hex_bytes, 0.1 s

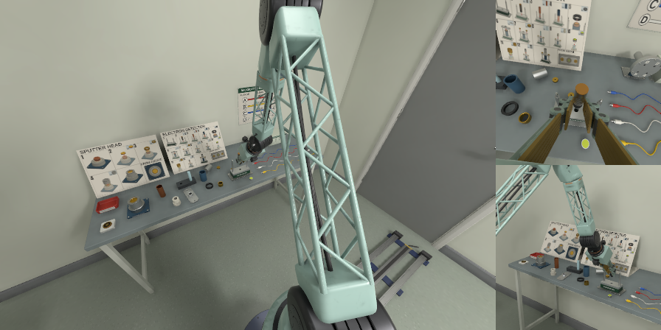R -44 642 894, -31 76 57, 87 0 49, 26. Base. Camera 776, 0 60 80, 100 0 0

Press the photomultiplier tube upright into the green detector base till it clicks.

7B37FA860800800800FFF800800800
